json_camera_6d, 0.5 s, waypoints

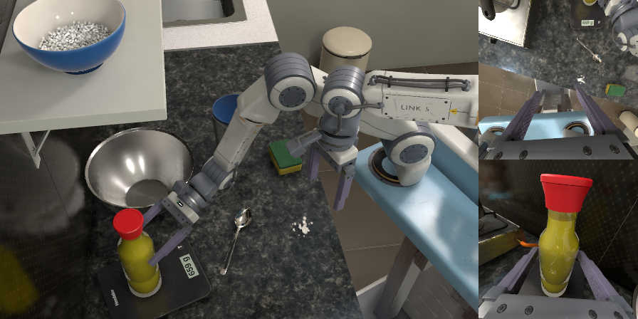R -218 197 1136, -70 69 -17, -66 -56 50, 80. L 165 57 975, 0 67 74, -50 -64 58, 74. Camera 1143, 0 -67 -74
{"right": {"position": [-0.218, 0.197, 1.136], "rotation": [-0.253, -0.463, -0.849, -0.664, -0.555, 0.501], "gripper": 0.080}, "left": {"position": [0.165, 0.057, 0.975], "rotation": [-0.865, 0.374, -0.334, -0.501, -0.644, 0.578], "gripper": 0.074}}

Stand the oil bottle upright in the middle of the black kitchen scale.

{"right": {"position": [-0.164, 0.144, 1.148], "rotation": [-0.252, -0.463, -0.850, -0.665, -0.555, 0.500], "gripper": 0.080}, "left": {"position": [0.166, 0.057, 0.975], "rotation": [-0.865, 0.374, -0.334, -0.501, -0.644, 0.578], "gripper": 0.074}}
